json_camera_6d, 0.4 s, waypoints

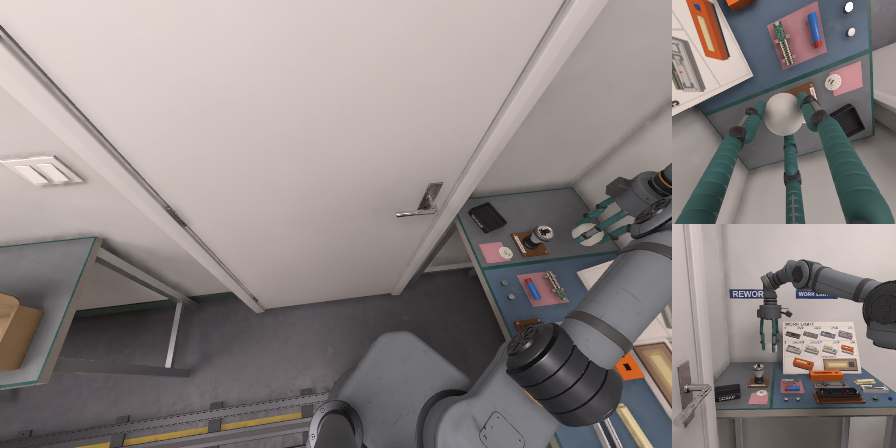R 699 27 723, -1 53 85, -88 40 -26, 56. Base. Camera 793, 0 -52 -85
{"arm": {"position": [0.699, 0.027, 0.723], "rotation": [0.481, 0.747, -0.459, -0.877, 0.405, -0.260], "gripper": 0.056}, "base": [0.000, 0.000, 0.000]}

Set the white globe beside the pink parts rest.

{"arm": {"position": [0.715, 0.092, 0.794], "rotation": [0.174, 0.840, -0.514, -0.985, 0.145, -0.097], "gripper": 0.051}, "base": [0.000, 0.000, 0.000]}
